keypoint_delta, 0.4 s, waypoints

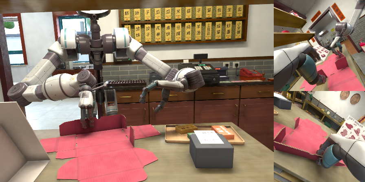R -247 343 932, 2 99 -11, 3 -11 -99, 0, tips 18 46 153, 33 60 153, 6 68 153. L 55 244 902, -58 78 -23, 73 62 28, 70, tips 21 -13 153, 30 -103 155, 6 -103 154. Base. Camera 386, -1 19 98, 100 4 0

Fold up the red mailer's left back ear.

R488486496523498511522498502t507528489i496485493m501491497 L529512537497500502492492500t500498500i500500500m500500500 B500500500
